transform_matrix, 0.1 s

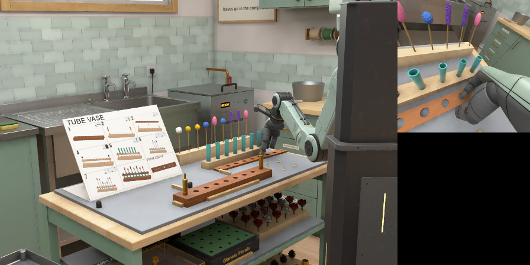R 657 212 42, -21 28 -94, 97 -8 -24, 15, tips 19 31 149, 20 79 150, 7 52 89, -13 49 80. Base. Camera -1382 484 592, 98 0 -22, 0 -100 -1
matrix: 0.143 0.968 -0.207 0.657 0.956 -0.082 0.280 0.212 0.254 -0.238 -0.937 0.042; gripper: 0.015; thumb: 0.019 0.031 0.149; index: 0.020 0.079 0.150; middle: 0.007 0.052 0.089; ring: -0.013 0.049 0.080
base: 0.000 0.000 0.000

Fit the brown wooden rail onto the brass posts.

matrix: 0.148 0.967 -0.205 0.680 0.957 -0.088 0.277 0.187 0.250 -0.238 -0.939 0.040; gripper: 0.020; index: 0.018 0.087 0.151; middle: 0.007 0.052 0.090; ring: -0.014 0.049 0.079
